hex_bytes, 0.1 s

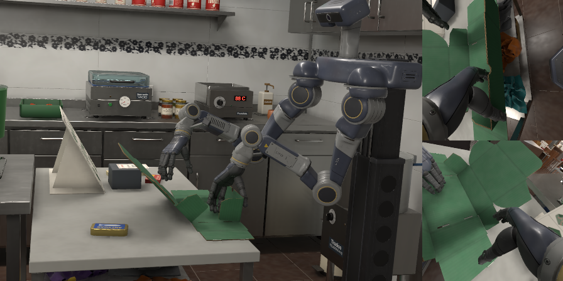R -88 460 2093, 19 98 -7, -62 6 -78, 96, tips 15 -12 123, 21 105 124, 4 106 126, -13 107 122, -28 104 102. L 92 507 1861, 11 90 -42, 73 -36 -58, 96, tips 16 8 124, 20 -102 125, 4 -107 126, -13 -107 122, -28 -104 102. Base. Camera 544, 1 16 99, 100 -5 0

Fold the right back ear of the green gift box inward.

7648468187B08BC88B016800800800800800800800800800800800800800800800800800800800800800000800800800800800800800800800800800800800800800800800800
